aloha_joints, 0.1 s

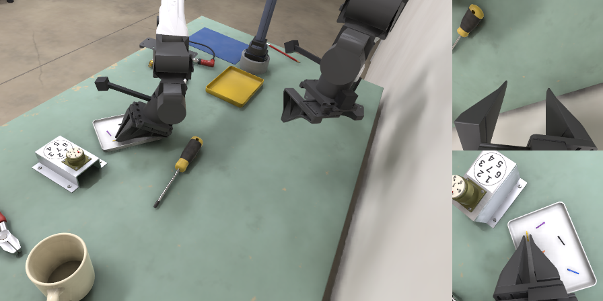R joints 26 42 81 52 119 -103, 530 -200 18, 29 -39 -87, -79 -61 1, 9. L joints 12 28 59 87 89 52, 428 182 166, 10 -4 -99, -64 76 -10, 75. Camera 974 135 555, -69 -12 -71, -32 94 15
[0.212, 0.489, 1.027, 1.519, 1.552, 0.914, 1.00, 0.461, 0.736, 1.406, 0.903, 2.070, -1.794, 0.12]

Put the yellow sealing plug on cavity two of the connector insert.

[0.212, 0.489, 1.027, 1.519, 1.552, 0.914, 1.00, 0.461, 0.736, 1.406, 0.901, 2.071, -1.792, 0.12]
